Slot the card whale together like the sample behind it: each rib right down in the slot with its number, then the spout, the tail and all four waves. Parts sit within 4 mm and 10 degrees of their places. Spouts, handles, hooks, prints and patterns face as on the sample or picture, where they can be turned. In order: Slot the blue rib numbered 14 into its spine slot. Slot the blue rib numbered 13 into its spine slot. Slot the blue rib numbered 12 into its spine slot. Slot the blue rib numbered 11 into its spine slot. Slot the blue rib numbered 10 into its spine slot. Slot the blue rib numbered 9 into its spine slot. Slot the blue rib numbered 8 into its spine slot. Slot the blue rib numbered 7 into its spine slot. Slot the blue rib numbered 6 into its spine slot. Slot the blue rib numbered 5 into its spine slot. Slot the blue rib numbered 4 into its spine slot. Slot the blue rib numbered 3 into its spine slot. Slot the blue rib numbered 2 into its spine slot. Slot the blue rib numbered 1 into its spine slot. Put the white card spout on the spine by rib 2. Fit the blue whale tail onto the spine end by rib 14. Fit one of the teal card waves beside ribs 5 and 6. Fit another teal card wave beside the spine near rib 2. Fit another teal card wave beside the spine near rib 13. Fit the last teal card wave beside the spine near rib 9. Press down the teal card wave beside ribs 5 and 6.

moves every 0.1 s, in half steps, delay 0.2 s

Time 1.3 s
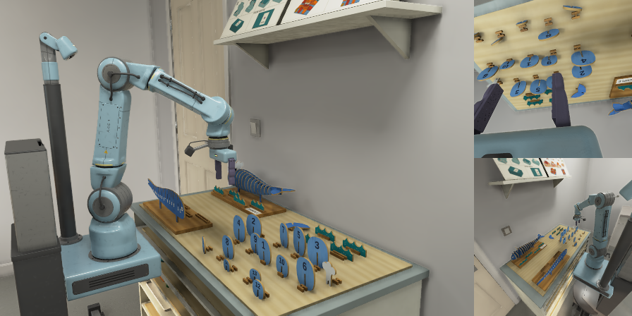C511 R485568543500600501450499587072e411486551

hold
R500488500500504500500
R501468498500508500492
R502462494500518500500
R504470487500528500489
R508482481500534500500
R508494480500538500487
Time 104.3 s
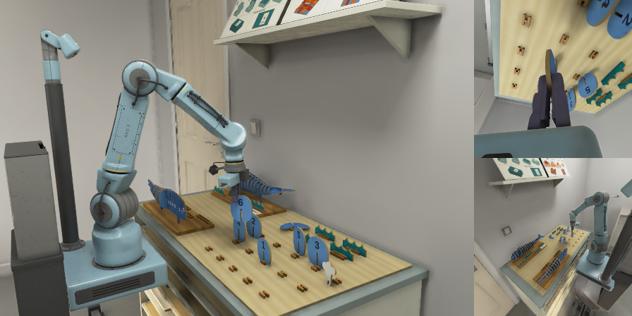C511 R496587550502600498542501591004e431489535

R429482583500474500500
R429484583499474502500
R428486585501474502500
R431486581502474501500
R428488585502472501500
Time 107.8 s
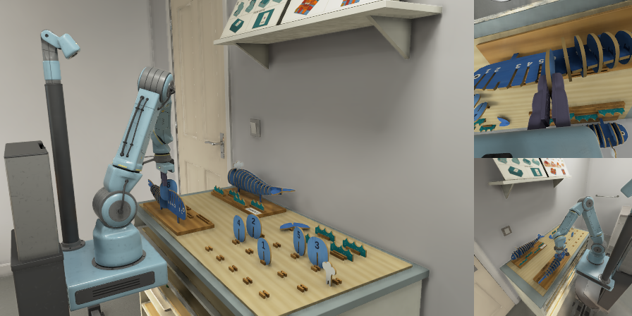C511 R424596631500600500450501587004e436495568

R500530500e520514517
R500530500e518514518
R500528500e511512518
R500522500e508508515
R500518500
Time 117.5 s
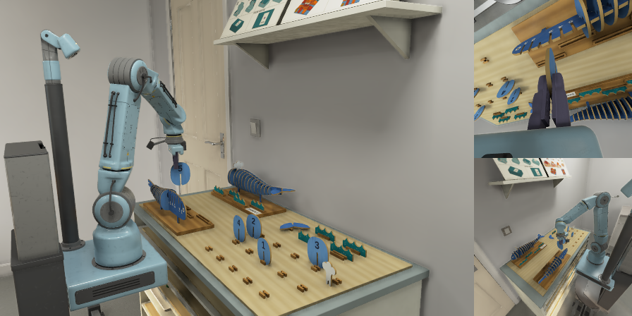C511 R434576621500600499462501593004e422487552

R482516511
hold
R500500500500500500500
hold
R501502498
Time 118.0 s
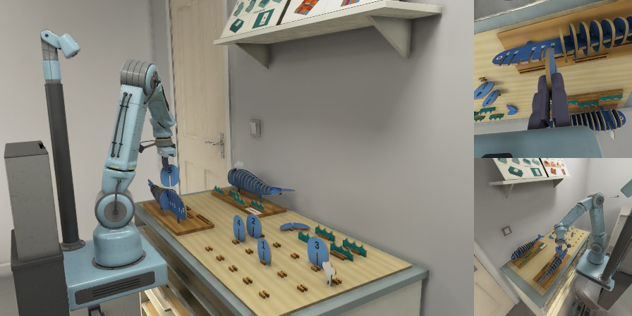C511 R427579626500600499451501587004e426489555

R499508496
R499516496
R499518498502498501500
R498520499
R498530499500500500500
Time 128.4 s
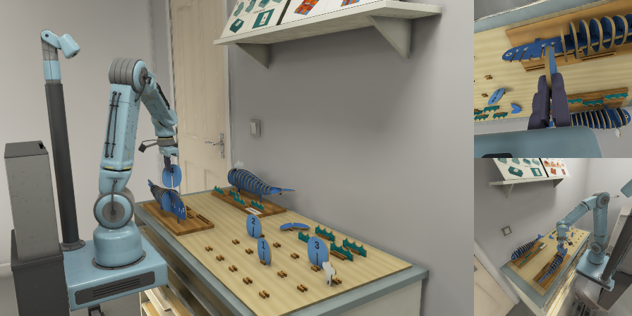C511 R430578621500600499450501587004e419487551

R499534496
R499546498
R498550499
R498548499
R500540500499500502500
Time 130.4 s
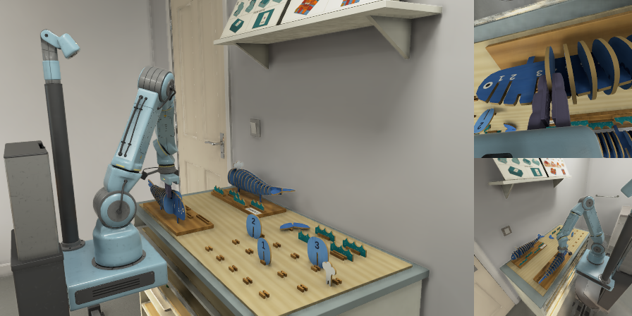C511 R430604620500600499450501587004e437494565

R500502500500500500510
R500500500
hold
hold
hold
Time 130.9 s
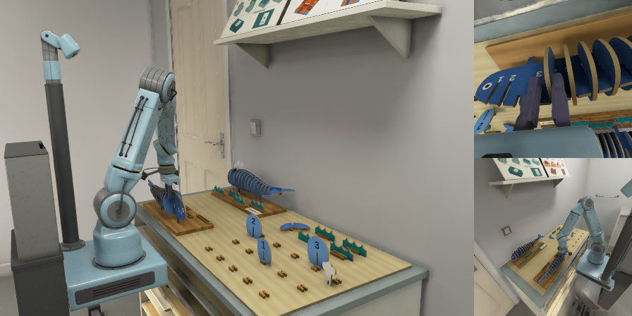C511 R430605620500600499450501587016e437494565

R499496502
R499490504
R499474504
R500456500
R506436495500506500500
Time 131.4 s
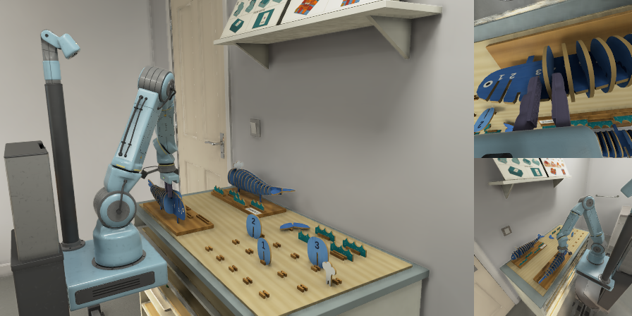C511 R429603621500600499450501587016e437494565

R518428489500514500500
R545446470500524500500
R570470450500530500503
R586490437500530500500
R589502435501526498500
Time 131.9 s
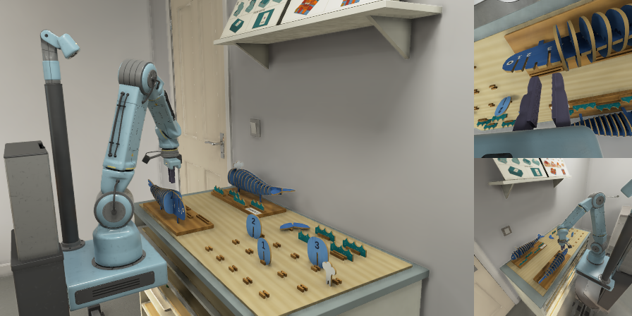C511 R436588616500600499462501593016e426488554

R590508438501526498500
R586510437501526498500
R586510437501524498500
R589508435498526499503e536506478
R588508437498526499500
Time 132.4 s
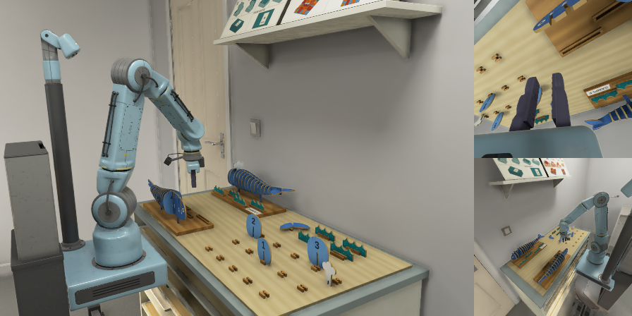C511 R462589597501600500489500599019e424487546

R586510437501524498500
R586510437501524498500
R586510438499526498500
R591510436499526498500
R586510437498526499500
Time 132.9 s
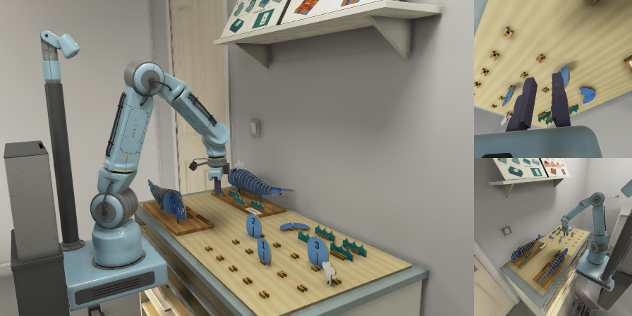C511 R484591582501600500511500599022e433489541

R584510438498526499500e552522472
R586510438499526498500
R588510437501526498500
R588510437501526498500
R588510437499526498500
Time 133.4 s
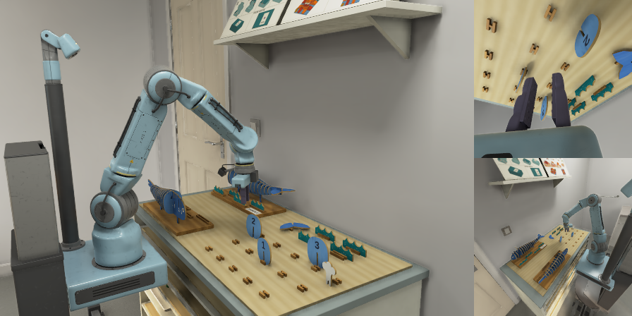C511 R508593564502600499535500594022e448495534

R588510437499526498500
R586510437498526499500e556540475
R586510437498528499500e556544473
R589512435501528498500
R586512438501526498500
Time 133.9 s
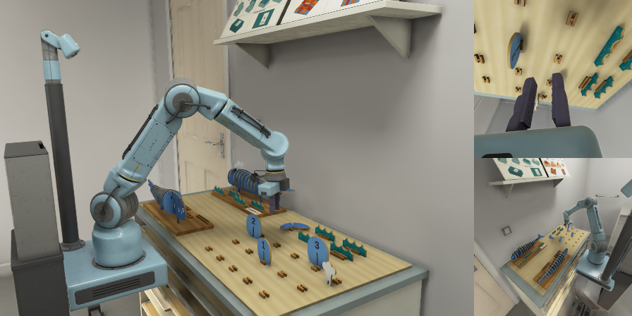C511 R533596547502600498557501582022e462504528

R583516440499526498500
R577520446499526498500
R558528459498524499500
R535532473498518499500
R516520490
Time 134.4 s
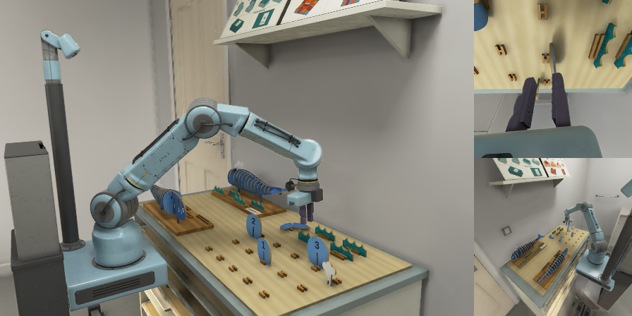C511 R555600531503600497576500565022e478518523

R505506497501504498500
hold
hold
R497520497
R493540496
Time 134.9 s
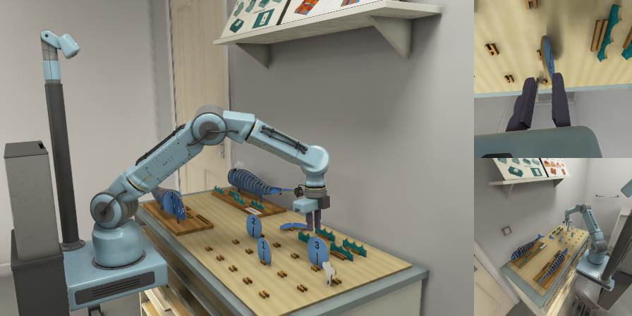C511 R559604529503600496580500560022e482523523

R493548496
R495542496
R495530496
R496514499
hold
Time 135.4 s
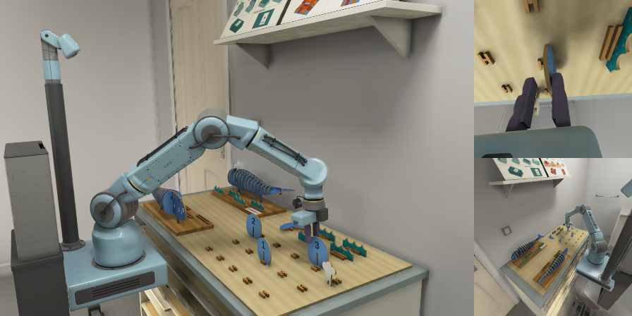C511 R557614528503600496580500560022e484526522

hold
R500500500500500500478
hold
hold
hold
hold
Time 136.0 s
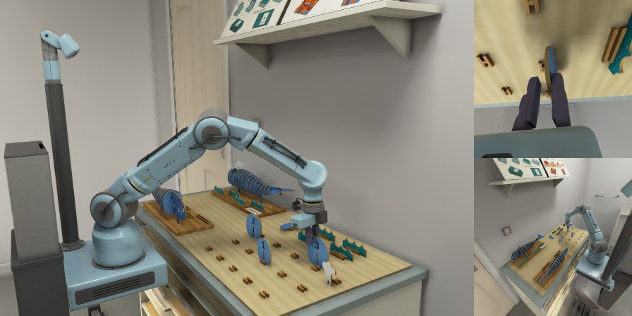C511 R557615528503600496580500560011e484526522

hold
R500496500
R500478500e494494494
R497456503500496500500
R479436514502484501500
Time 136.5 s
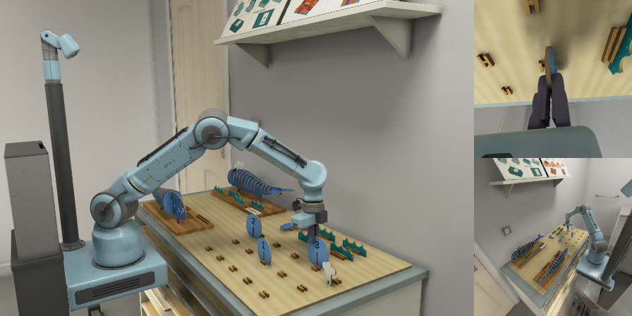C511 R557614528503600496580500560004e484526522

R457428533501472502500
R435438547499470502500
R425456554499472502500
R417462560502472501500
R412464561502474501500e435446514
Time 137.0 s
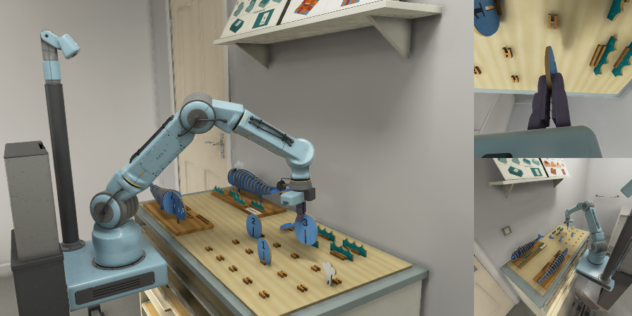C511 R546598535503600497567500574004e474515523

R414468562501476502500e437452514
R417470560501476502500e440456519
R416470562499474502500e437458522
R417470560499474502500
R416472562501474502500
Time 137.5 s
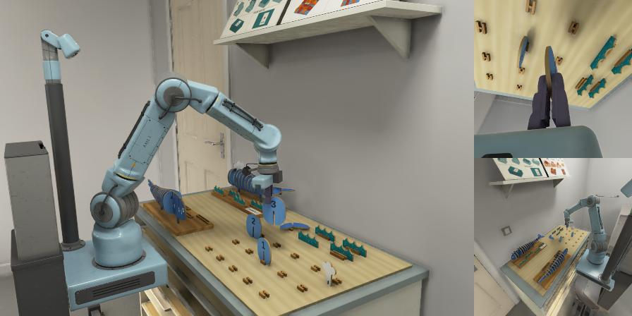C511 R522589552503600499547500588004e456500528

R414472563502474501500
R412474563500474500500
R414478562499474502500
R412478563501474502500
R414480563501474502500
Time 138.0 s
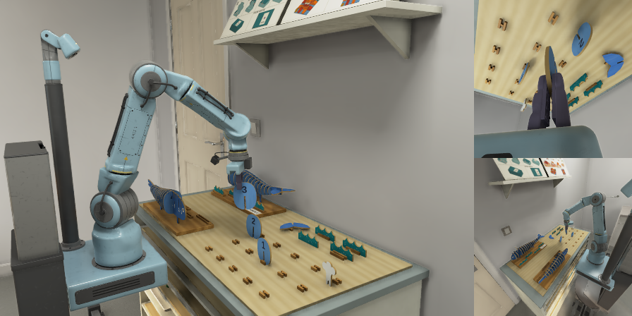C511 R498582569503600499523500597004e437491535

R414482563499472502500
R411484565499472502500
R411486565501472502500
R414488562501472502500
R412488563499472502500
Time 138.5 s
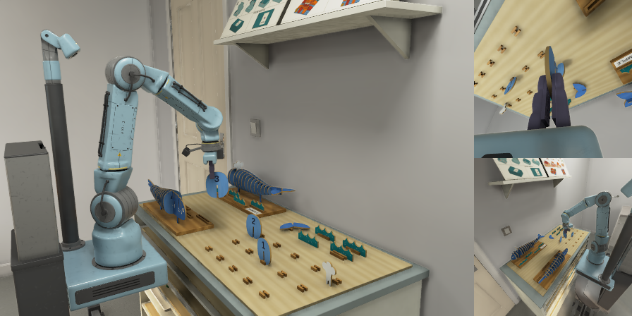C511 R474577586501600499498501600004e419486543

R412490563500472500500
R414490563500472500500
R411492565499472502500
R414496563501472502500
R421502559501472502500
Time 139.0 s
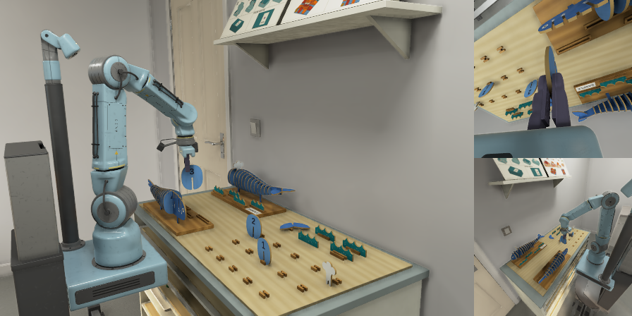C511 R449574603501600499471501596004e406485546

R440514546499476502500
R459524531500480500500
R481518513502490501500
hold
hold
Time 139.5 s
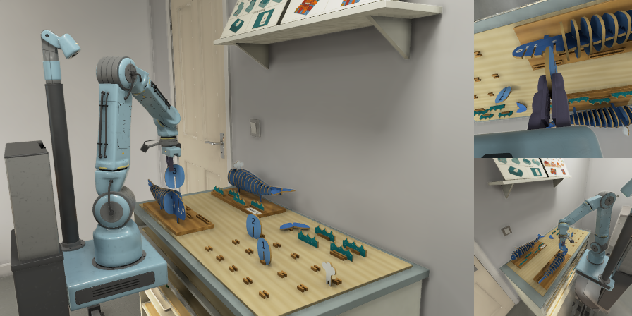C511 R433578615500600499451501587004e411486548

hold
hold
hold
R498508499e515502498
R497516497e519502500
R501520498
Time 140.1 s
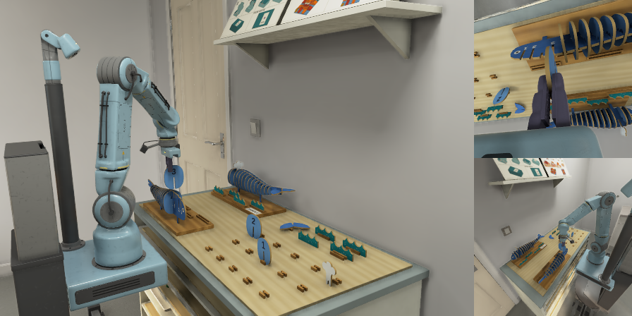C511 R432578615500600499450501587004e413486548

R498522499
R500532500
R500542500
R498548499
R498544499
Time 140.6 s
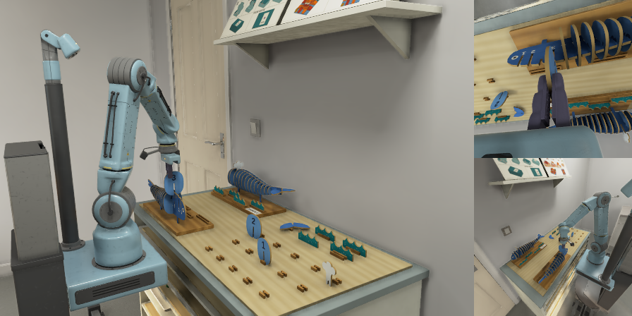C511 R432585615500600500450501587004e419487549

R498536499
R498528499
R500528500
R500528500
R500530500
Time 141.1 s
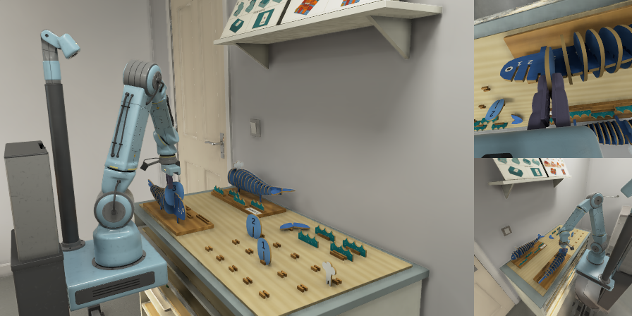C511 R432595615501600500451501587004e429489554

R498530499
R498532499
R498530499499500502500
R499530498
R499530498
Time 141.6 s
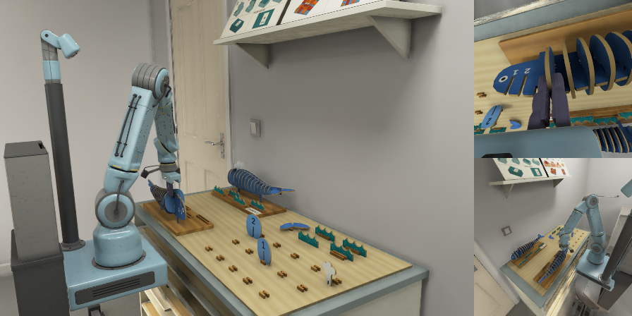C511 R432602615501600500450500587004e434492559

R499518498
R498512499
hold
hold
R498504499500500500507
R498502499500500500510
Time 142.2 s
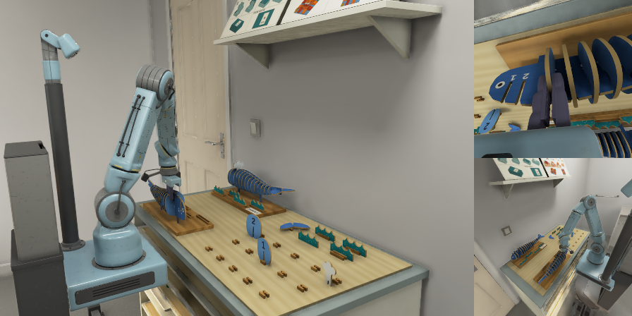C511 R432605615500600500451500587004e436493561

R500500500
hold
R500498500
hold
R499496502
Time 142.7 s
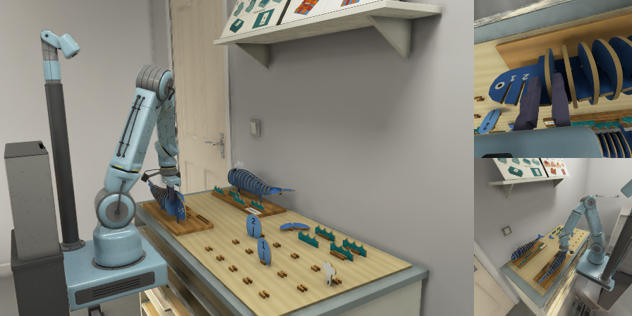C511 R432605615500600500450501587016e436493561

R499490504
R499474502
R500458500500502500500e480488469
R504440499500506500500e464482460
R514434496499512502500
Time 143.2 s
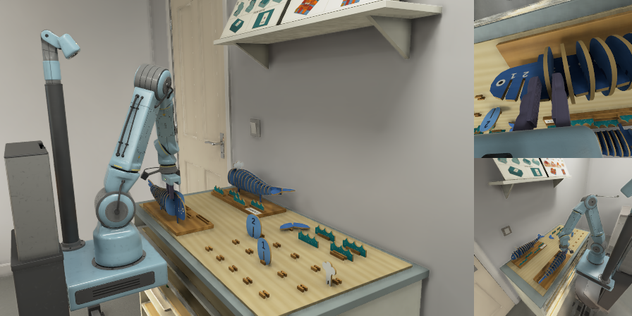C511 R432602615500600500451500587016e434492560

R531450488499522502500
R554470481499532502503
R569490473500536500500
R576502469500536500505
R581510468499536502500
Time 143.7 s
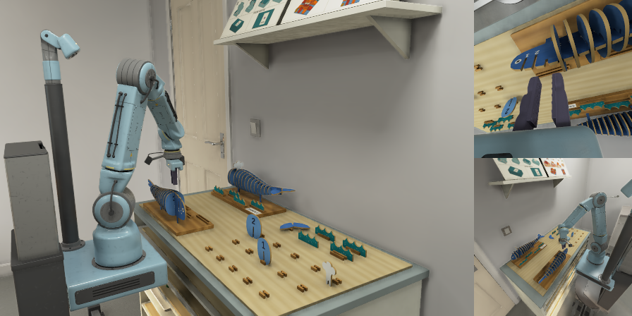C511 R439589613499600499466500594016e425488550

R585514469499536502500
R580514470500536500500
R583514469500536500500
R583514469500536500500e548514487
R581514468500536500503
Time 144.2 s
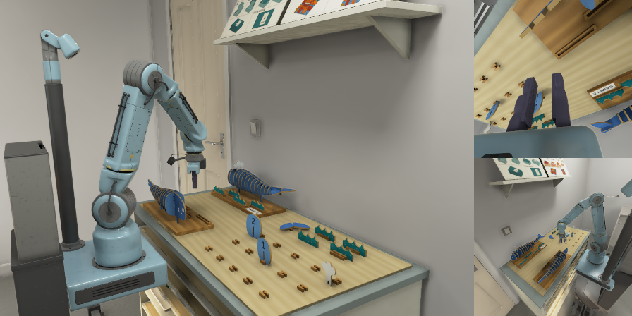C511 R460591605498600500500500600021e432490548

R581516468500536500500
R578516472500534500500
R578516472500536500500
R578514470500536500500
R576516471500536500500
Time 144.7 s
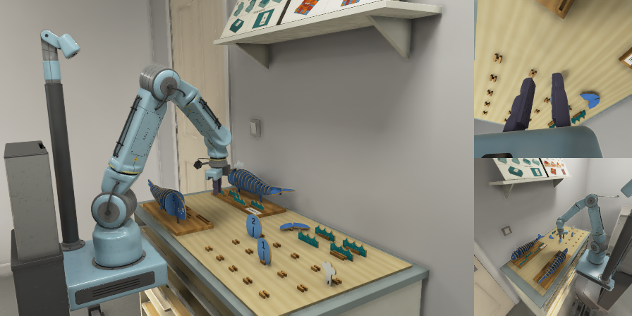C511 R483595597497600501533500594024e445494545

R576518471500536500500
R575520473500534500500
R571524474502534501500e549530492
R552532480502530501500e542528494
R533532487500522500500e532522499
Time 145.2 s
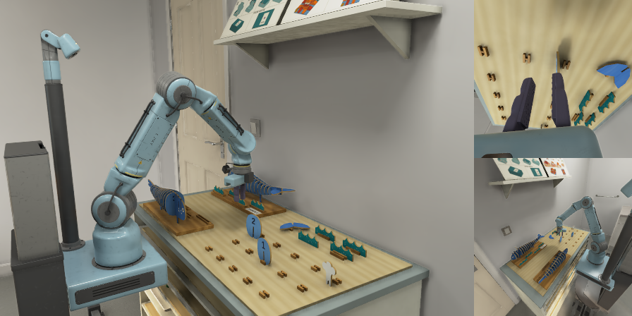C511 R504599589497600502564500577024e457500544

R514520496
R502508499500504500500
hold
hold
R497518497
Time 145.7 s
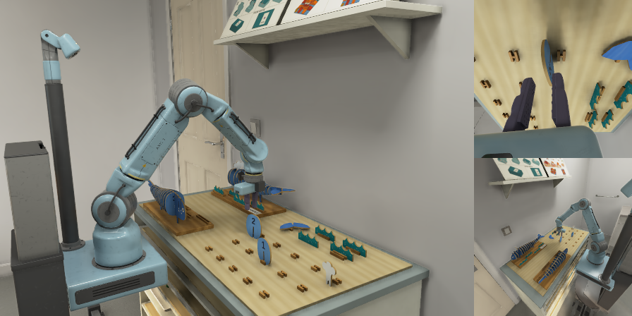C511 R512605586497600503576500565024e464505543

R493538496
R493546496
R493542496
R495530496
R499512498
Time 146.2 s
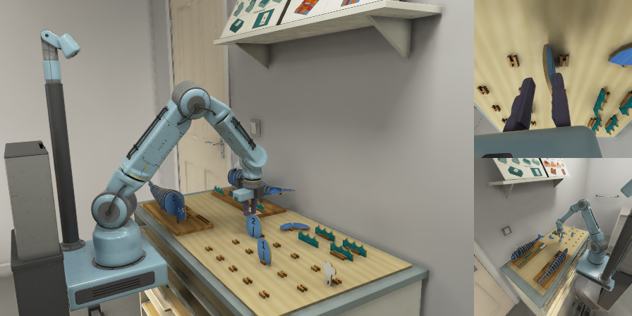C511 R511612585497600503576500565024e467507544

hold
hold
R500500500500500500476
hold
hold
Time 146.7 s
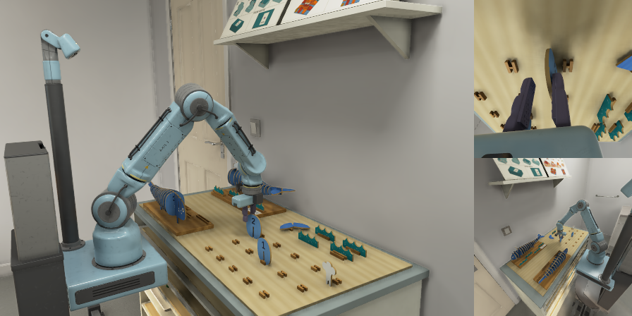C511 R511616584497600503576500565024e469508544

hold
hold
hold
R500496500
R500478500
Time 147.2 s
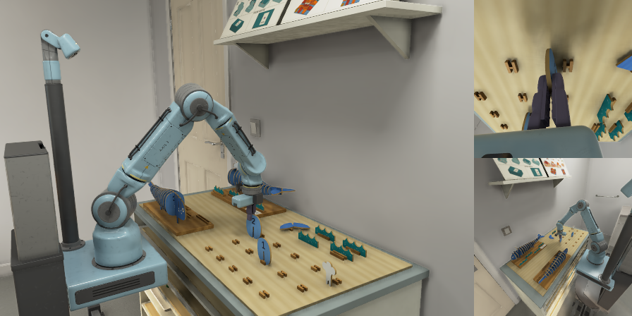C511 R511616584497600503576500565004e469508544

R498458501500496500500
R484438505500484500500
R468428509500472500500
R450432514498466499500
R435444520498462499500e444466493
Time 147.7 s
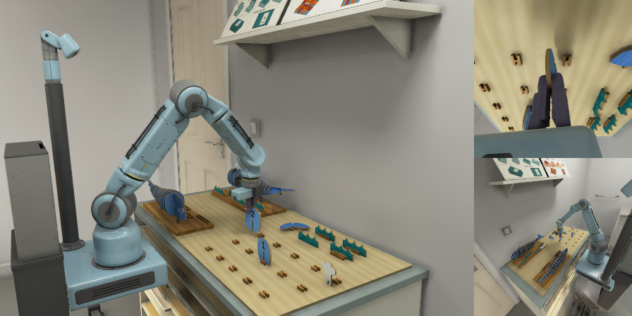C511 R509607585497600503572500569004e463504543

R428450522498462499500
R425452521500464500500
R422456522500464500500
R424460523500462500500
R426464521500462500500
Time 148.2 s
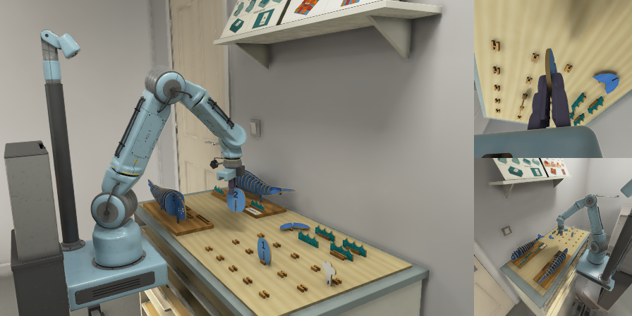C511 R492592590497600501544500590004e446494542

R427468521498464499500
R427472521498464499500
R428474524500462500500
R427478521500462500500
R429482520500464500500
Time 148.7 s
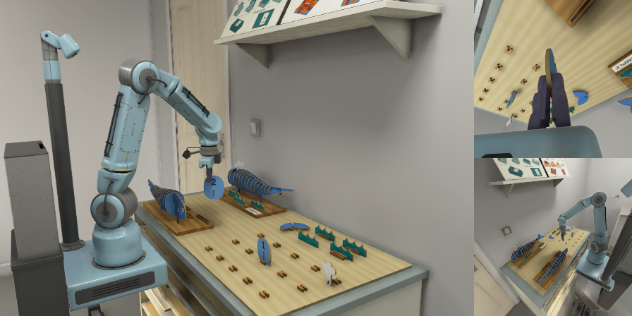C511 R471582596498600499510501599004e427488544

R428486522500464500500
R428488522501464498500
R431494521501464498500
R433498519500464500500
R447510515500468500500
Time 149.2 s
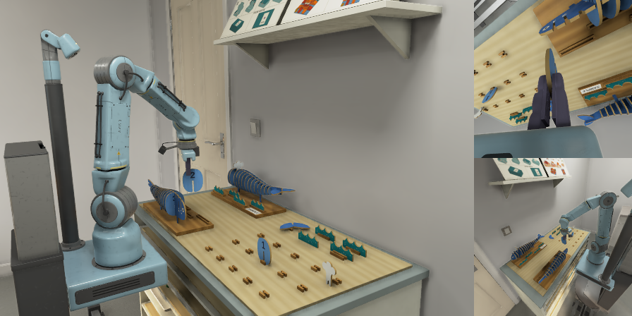C511 R451578601499600499475501597004e408485546

R463520512500474500500
R481514507500486500500
hold
R500500500
hold
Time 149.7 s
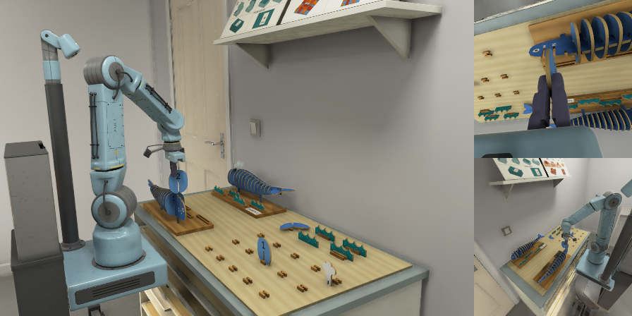C511 R438580605500600498451501587004e403485547

hold
hold
R500520500502500501500
R498540499
R498552499
R498554499
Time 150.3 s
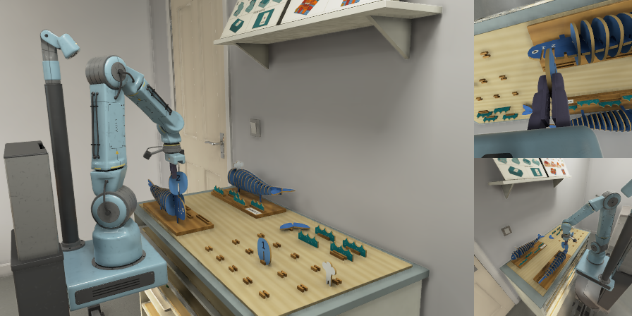C511 R438583605500600499451501587004e404485547

R498548499e576510504
R500538500e561510506
R500530500
R498532499
R498532499499502502500
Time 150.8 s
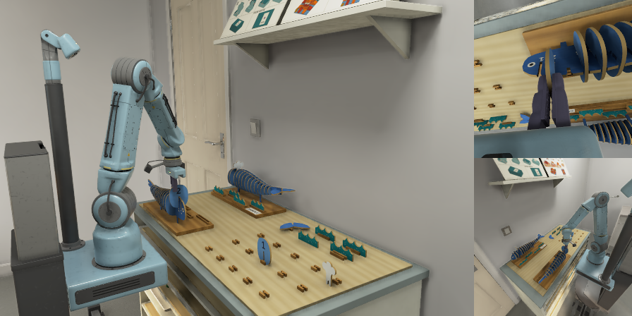C511 R438595605500600499451501587004e422487548

R500532500
R500532500
R499532498
R499528498
R499524498
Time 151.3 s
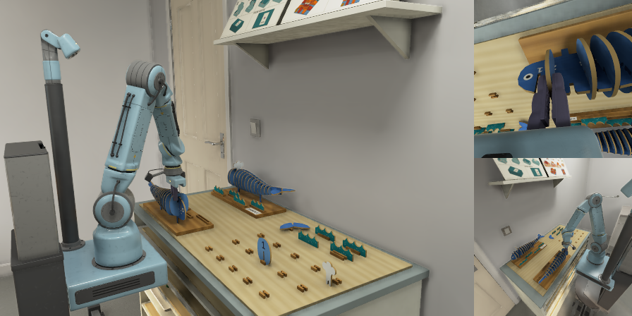C511 R438603605500600499451500587004e432490553

R501518498
hold
R500508500
hold
R500506500500498500507
R500504500
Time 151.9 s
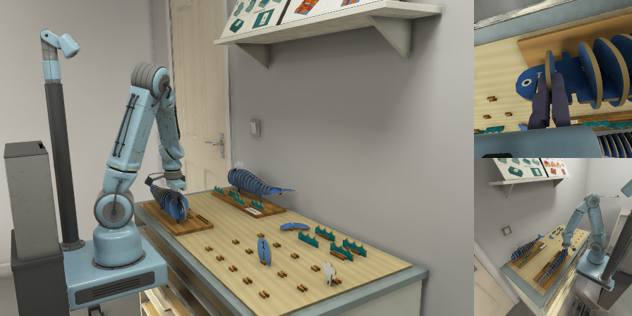C511 R438606604500600499452501587004e435491555

R500500500500500500510
hold
hold
hold
hold
